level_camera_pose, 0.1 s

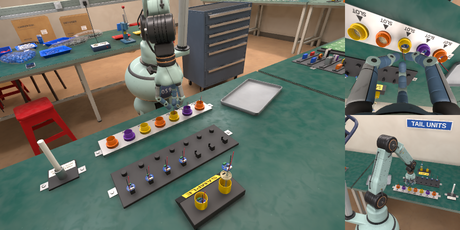R -31 358 576, 4 100 -3, 95 -3 31, 14, tips 0 -15 146, 13 8 147, -13 8 147. Base. Camera 439, -5 57 82, 100 9 0
R492590394504600497595497531014t500500500i500500500m500500500 B500500500

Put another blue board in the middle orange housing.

R493583390504600497595497531015t500499500i501500500m499500500
